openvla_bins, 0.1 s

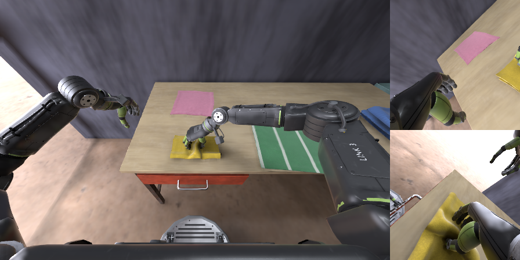R 0 83 643, 0 66 75, -100 0 -1, 44, tips 15 15 125, 21 75 126, 4 74 125, -13 67 122, -28 62 109. L -270 -47 556, 0 66 75, -17 74 -65, 60, tips 15 -9 124, 21 -84 125, 4 -84 125, -13 -84 122, -28 -87 109. Base. Head 0 49. Camera 1357, 0 -66 -75

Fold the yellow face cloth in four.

128 128 128 128 128 128 90 128 129 128 128 127 128 128 126 128 128 127 128 127 127 128 128 128 128 128 128 128 160 128 128 128 128 128 128 128 128 128 128 128 128 128 128 128 128 128 128 128 128
